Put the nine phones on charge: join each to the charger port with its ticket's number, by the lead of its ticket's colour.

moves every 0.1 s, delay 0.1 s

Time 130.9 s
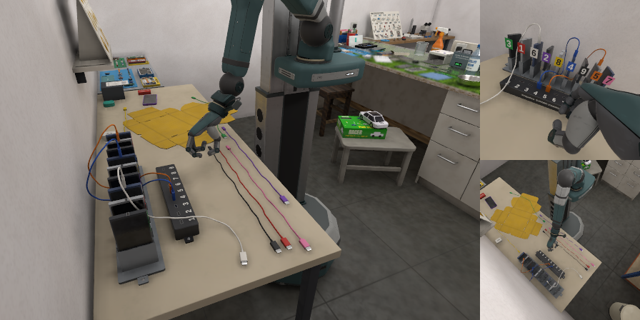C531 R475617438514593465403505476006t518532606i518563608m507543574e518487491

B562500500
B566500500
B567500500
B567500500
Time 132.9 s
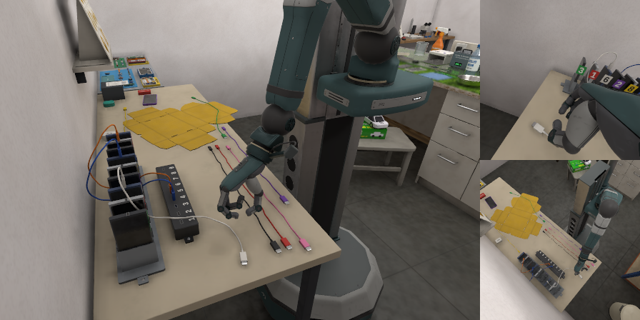C531 R502618374514593465403505476006t518532606i518563608m507543574e546487424

R500524495
R499534493501498500500
R499537493501498500500
R500534496501498501500
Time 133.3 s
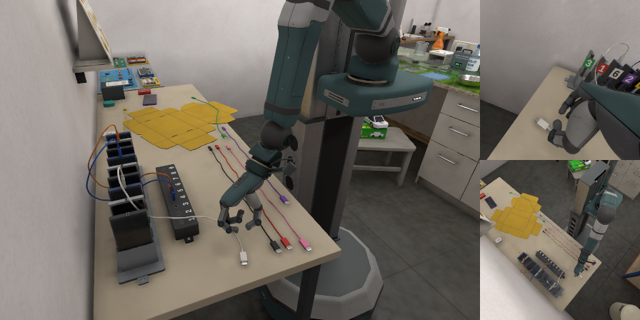C531 R502629372514593466404505474006t518532606i518563608m507543574e543494420

R500529498
R500522499
R500517500
R500511500
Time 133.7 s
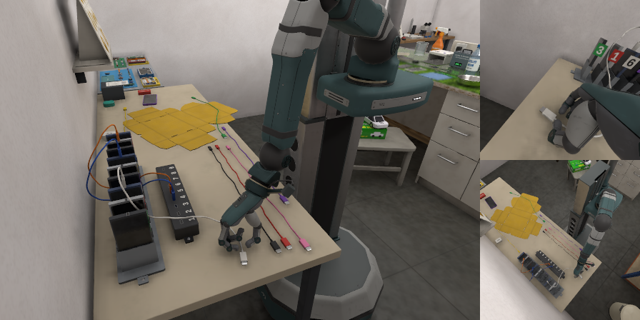C531 R502641370514593467404505472006t518532606i518563608m507543574e538507415

R500507501
R500503500
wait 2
R501502501
Rt500505500i500496501
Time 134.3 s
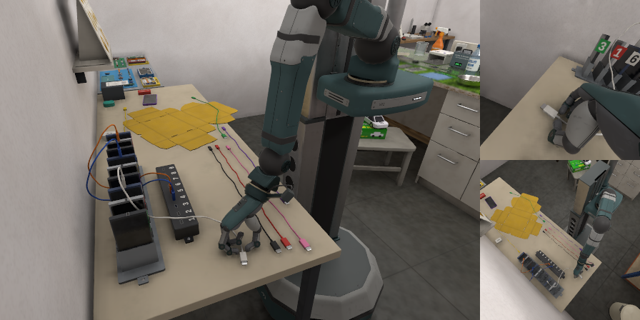C531 R502643371514593467404504472006t518532606i518562607m507543574e538508415

hold
Ri500496501
Ri501495500
Rt500501500i501495500
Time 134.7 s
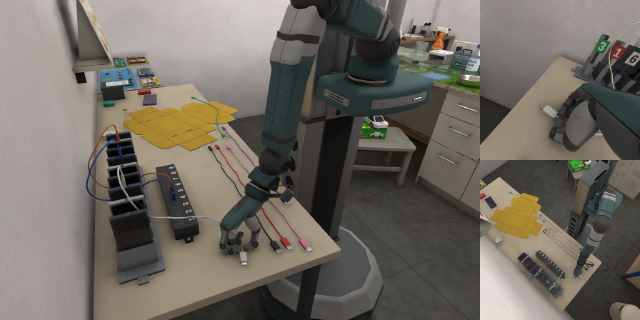C531 R502643371514593467404504472000t518536607i519557608m507543574e538508415

Rt500501500
Rt500496500i500496500
Rt500501499i500498499
Rm500500499
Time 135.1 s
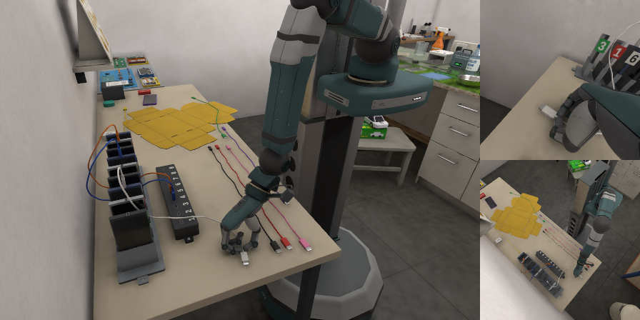C531 R502643371514593467404505472000t518536606i519553607m507543574e538508415

R501500501t500503499i500498499m500500498
Rt500503499
Rm500500498
Rt500503499
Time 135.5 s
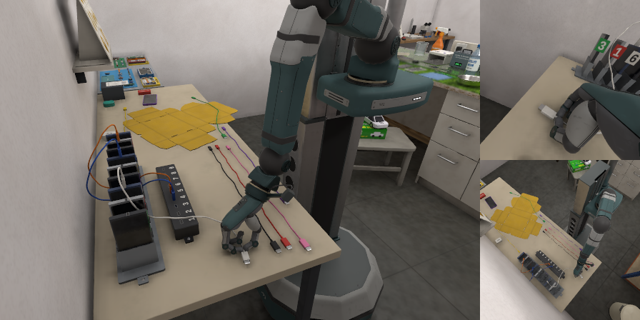C531 R502643371514593467404505472000t518537606i519553607m507544572e538508415

Ri500497499
Rt500504499m500500498
Rt501504498i501496498
R501499499t501505498i501495498m500500498
R500498499t501506497i501495497m500500498
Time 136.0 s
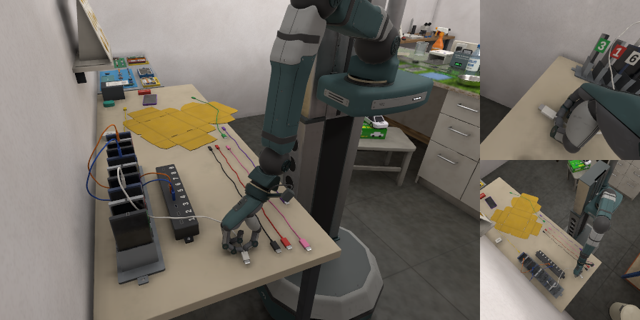C531 R502643371514593467404505472000t518537606i519552607m507544570e538508415

R500497500i501494497
R500495500t501507496i501493496m500500498
R500490500
R500485500t501509496
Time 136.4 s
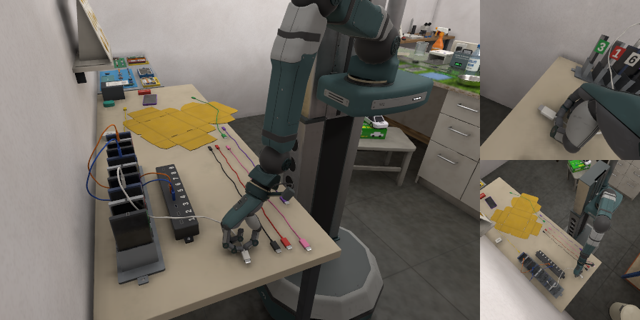C531 R502641371514593467404505472000t518537606i519552608m507544568e538507415

R501482498501495504500i502492495m500500499
R501479495503489509500t501510495i502491495
R502475492505485512500
R502472490505483515500t501511494i502490493m500501498
